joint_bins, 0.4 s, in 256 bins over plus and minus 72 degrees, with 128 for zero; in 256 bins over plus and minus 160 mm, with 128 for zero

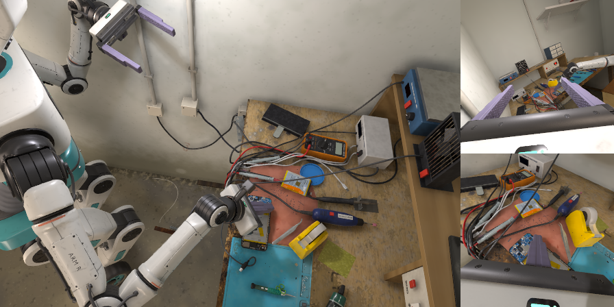R joints -16 58 16 113 -138 57 26, 502 -500 789, 71 -14 -69, -19 -98 1, 0. L joints 32 2 -11 129 -115 79 -27, 425 -47 1090, 32 -94 -7, -93 -30 -23, 128. Torso joints 262. Camera 154 -689 1677, 35 39 -85, 80 -60 6

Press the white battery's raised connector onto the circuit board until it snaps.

122 134 139 129 144 129 117 80 128 128 128 128 128 128 128 255 128
